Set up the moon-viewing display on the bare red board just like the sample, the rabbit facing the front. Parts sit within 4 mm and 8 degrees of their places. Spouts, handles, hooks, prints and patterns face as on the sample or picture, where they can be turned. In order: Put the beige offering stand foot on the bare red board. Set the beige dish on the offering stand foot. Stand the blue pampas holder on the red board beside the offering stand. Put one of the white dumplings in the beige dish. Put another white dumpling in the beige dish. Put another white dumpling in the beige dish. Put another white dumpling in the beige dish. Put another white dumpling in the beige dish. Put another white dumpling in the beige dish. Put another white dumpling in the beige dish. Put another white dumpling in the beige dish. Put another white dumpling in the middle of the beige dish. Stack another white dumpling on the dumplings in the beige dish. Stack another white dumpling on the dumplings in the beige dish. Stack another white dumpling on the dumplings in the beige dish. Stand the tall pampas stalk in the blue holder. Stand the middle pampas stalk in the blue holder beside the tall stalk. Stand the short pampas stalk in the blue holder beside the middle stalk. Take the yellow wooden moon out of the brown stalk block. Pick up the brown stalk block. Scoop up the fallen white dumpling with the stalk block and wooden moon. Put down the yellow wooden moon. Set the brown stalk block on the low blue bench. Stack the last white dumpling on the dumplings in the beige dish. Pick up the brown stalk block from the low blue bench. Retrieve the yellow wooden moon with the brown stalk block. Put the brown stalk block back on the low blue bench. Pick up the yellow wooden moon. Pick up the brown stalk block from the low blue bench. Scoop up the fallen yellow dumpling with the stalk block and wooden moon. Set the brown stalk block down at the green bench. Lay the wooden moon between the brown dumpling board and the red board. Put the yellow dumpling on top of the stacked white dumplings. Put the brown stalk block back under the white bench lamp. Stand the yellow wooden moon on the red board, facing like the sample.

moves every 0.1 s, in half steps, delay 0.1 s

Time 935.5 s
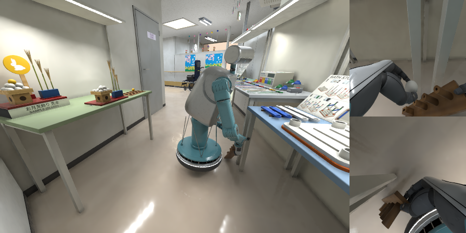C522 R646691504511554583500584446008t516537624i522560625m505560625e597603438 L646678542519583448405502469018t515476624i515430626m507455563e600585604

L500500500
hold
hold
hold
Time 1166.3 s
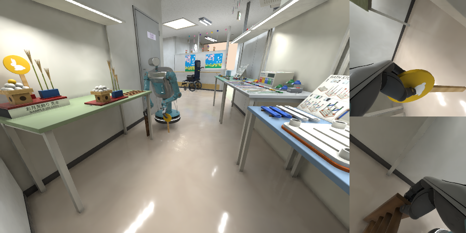C522 R387677697501600500413500550006t515533624i522553625m505555625e386597744 L471668664549586485529500596003t516466624i525449625m504446625e510602736

R481490513e465504511
R476492516e463504513
R474494517e468506518
R476494518e475508522
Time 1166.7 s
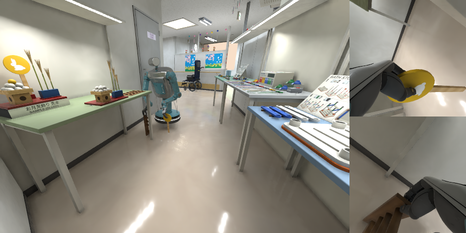C522 R382675700500600501413500549006t514533624i522553625m505555625e379597746 L471668664549586485529500596003t516466624i525449625m504446625e510602736

R478494516e478508520
R483494513
R490498508t505531487i498481491m500490494
hold
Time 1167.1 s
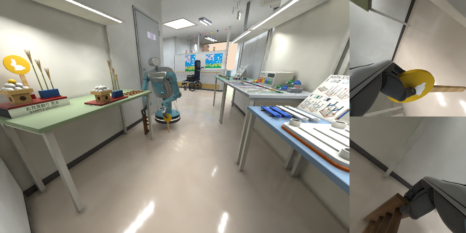C522 R378674703500600501413500549006t514533624i522553625m505555625e374599750 L471668664549586485529500596003t516466624i525449625m504446625e510602736

hold
R500498500
Ri500479490m499491496
R500498502498502498500
